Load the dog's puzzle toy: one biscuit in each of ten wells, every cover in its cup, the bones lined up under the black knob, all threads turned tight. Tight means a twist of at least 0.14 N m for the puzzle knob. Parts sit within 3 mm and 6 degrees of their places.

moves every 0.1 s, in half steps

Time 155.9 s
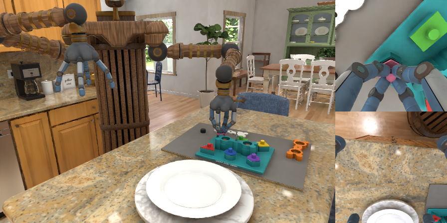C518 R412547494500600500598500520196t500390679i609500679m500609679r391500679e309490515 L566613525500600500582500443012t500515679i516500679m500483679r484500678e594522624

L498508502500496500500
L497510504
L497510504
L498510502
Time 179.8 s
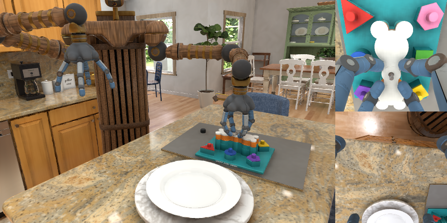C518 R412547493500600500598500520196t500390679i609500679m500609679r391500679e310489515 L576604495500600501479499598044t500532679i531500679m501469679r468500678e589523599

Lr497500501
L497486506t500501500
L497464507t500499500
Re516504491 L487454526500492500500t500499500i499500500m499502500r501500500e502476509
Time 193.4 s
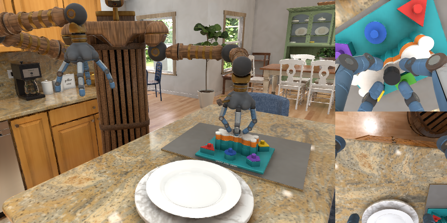C518 R412547493500600500598500520196t500390679i609500679m500609679r391500679e309489516 L576601495500600500402499522046t500533679i533500679m500467679r468500679e589523599

L497498504500408500500
L497498504500408498500t500498500i498500500m500501500r502500500e496506489
L496498501500408498500t500495500i495500500m500505500r505500500
L496498501498408500500t500495500e496506487
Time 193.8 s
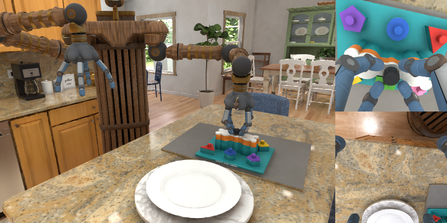C518 R412547494500600500598500520196t500390679i609500679m500609679r391500679e309489516 L576601494500600500411500453041t500530679i530500679m500469679r470500679e589523599

L497498504498406500500t500495500i495500500m500505500r505500500
L497498504500406500500t500495500i495500500m500505500r505500500
L498498502500426500500t500495500i495500500m500505500r505500500e495510485
L498500502500462500500t500495500i495500500m500505500r505500500
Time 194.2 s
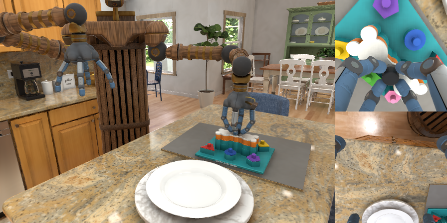C518 R412547493500600500598500520196t500390679i609500679m500609679r391500679e309489516 L576601495500600500453500412029t500523679i524500679m500474679r475500679e589524599

L496500501500508500500t500495500i494500500m500505500r505500500
L496500501500554500500t500495500i494500500m500500499r501500500e496502489
L498500502500584500500t500497498i495500497m500506497r506500497
L498500502500594500500t500493495i489500493m500513493r513500493e496502489
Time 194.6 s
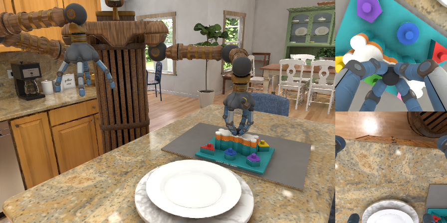C518 R412547493500600500598500520196t500390679i609500679m500609679r391500679e309489516 L576601495499600500421500439026t500521679i522500679m500475679r477500680e589524599

L497500504500596500500t500489493i483501489m501520490r519499489
L498498502498594500500r519499489
L498498502498594500500t500489494r519498490e496500487
L498498502500594500500r518497490
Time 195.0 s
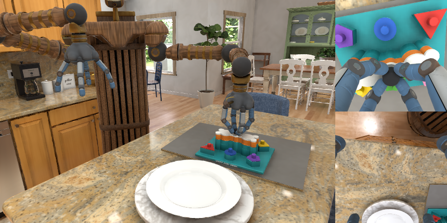C518 R412547494500600500598500520196t500390679i609500679m500609679r391500679e310489516 L576601495500600500400500506024t500521678i521501678m500477678r477501679e589523599

L498496500500592500500m500517491
L498496500500592500500e495504485
L498496500498594500500
L498496500498594500500e496502489
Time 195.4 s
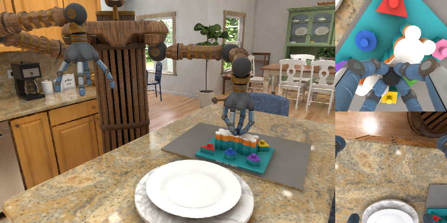C518 R412547494500600500598500520196t500390679i609500679m500609679r391500679e310489516 L576601495499600500428499569024t500521678i521501678m500477678r477501679e589523599

L498496500500592500500
L498496500500592500500e495502485
L498496498498594500500i485499492
L498496498498594500500e496498487
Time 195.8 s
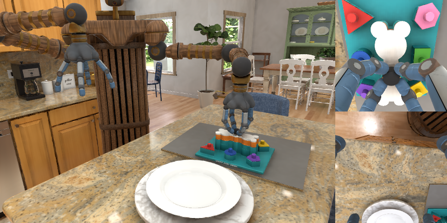C518 R412547494500600500598500520196t500390679i609500679m500609679r391500679e309488515 L576601495500600501490499600024t500521679i521502678m500477678r477501679e589523599

L498496498498592500500
L496496497498592500500
L496496497500594500500e495502485
L496496497500594500500i484497491m499515492
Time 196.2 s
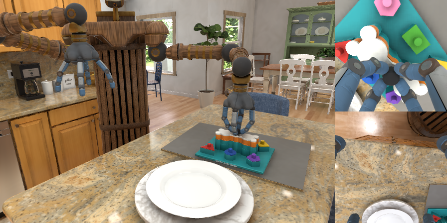C518 R413547494500600500598500520196t500390679i609500679m500609679r391500679e310489516 L576601495500600501557499582024t500521679i521502678m501477678r478501678e589522599

L496496497498592500500e496504489
L496496497498592500500
L494496497498594500500e496504489
L494496497498594500500
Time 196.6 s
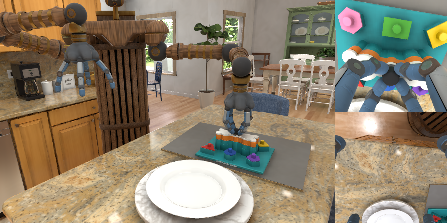C518 R413547494500600500598500520196t500390679i609500679m500609679r391500679e309489516 L576601495500600500597500525024t500521678i522501678m501477678r478501678e589522599

L494496499498594500500e496498487
L494496499498594500500
L494496499500592500500
L494496499500592500500t500488493i483498491m498516492r517497491e495506485
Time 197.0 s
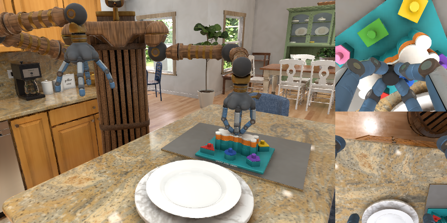C518 R412547493500600500598500520196t500390679i609500679m500609679r391500679e309489516 L576601495500600501590500457024t500521678i522501678m501477678r478501678e589522599

L494496499498594500500
L492496501498594500500e496500487
L494496501500594500500t500489495r516497492e496500489
L494496501500594500500t500495497i492499496m499508496r508499496
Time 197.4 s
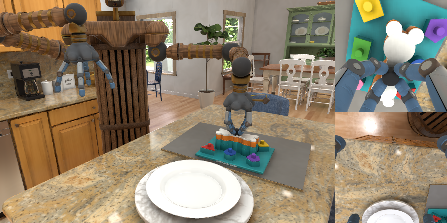C518 R412547493500600500598500520196t500390679i609500679m500609679r391500679e309489516 L576601495500600500540500408024t500520678i521501678m501476679r478500678e589521599

L494496501500592500500t500500499i501500500m501500500r501500500e496508489
L494496501500574500500t500501500m500499500r499500500
L496496501500538500500t500501500i501500500m500499500r498500500
Lt500502500i501500499m500498499r498499499
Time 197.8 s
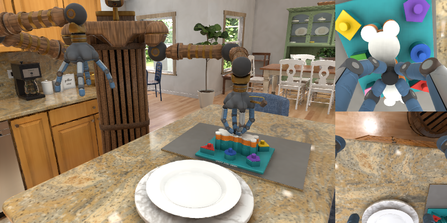C518 R412547493500600500598500520196t500390679i609500679m500609679r391500679e309489516 L576601495500600500498500400028t500522678i524500679m501474679r476501679e589522599

Lt500503499i502501499m500497499r497500499
L495498503498500500500t500509500i509500499m500492499r492500500
Lt500509501i508500500m499493500
L498498502500500500500m499496501r494500501
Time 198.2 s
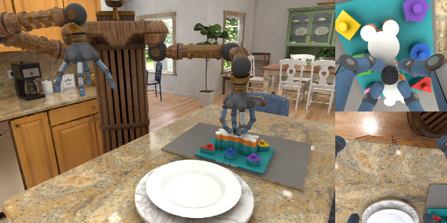C518 R412547493500600500598500520196t500390679i609500679m500609679r391500679e309489516 L576601495500600500498500400044t500531678i531500678m500467678r469500678e589522599

hold
hold
L497498504500460500500e496502487
L497498504500422500500
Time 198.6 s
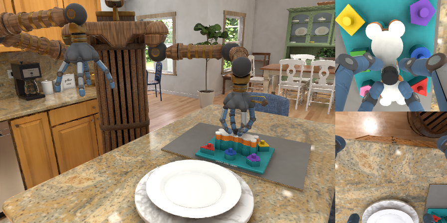C518 R412547493500600500598500520196t500390679i609500679m500609679r391500679e310489516 L576601495500600500518500402046t500532679i533500678m500467679r468500679e589521599

L498496502500408500500
L498496502500408500500e496504489
L497500504500408500500
L496500501500406500500e496506489
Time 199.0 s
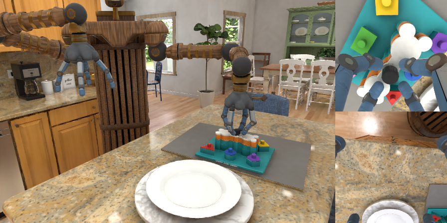C518 R412547493500600500598500520196t500390679i609500679m500609679r391500679e310489516 L576601495500600500577500437046t500532679i533500678m500467679r468500679e589521599

L496500501500406500500
L498496502500408498500e495504485
L497498504500408500500
L498498502500408500500e495504483
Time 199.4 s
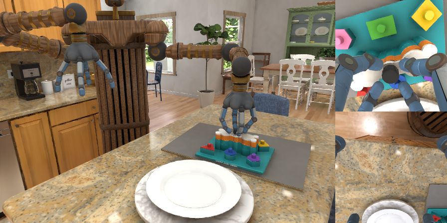C518 R412547493500600500598500520196t500390679i609500679m500609679r391500679e309488516 L576601495500600500600500502046t500532679i533500678m500467679r468500679e589522599

L498500502500408500500
L498496502500408500500
L495496503500406500500e496506489
L497498504500406500500
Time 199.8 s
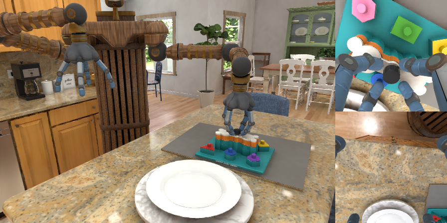C518 R412547493500600500598500520196t500390679i609500679m500609679r391500679e310489516 L576601495500600500580500560046t500532679i533500678m500467679r468500679e589522599

L498498502500408500500e495508485
L498500502500408500500
L496498501500408500500e495502483
L496500501500408500500
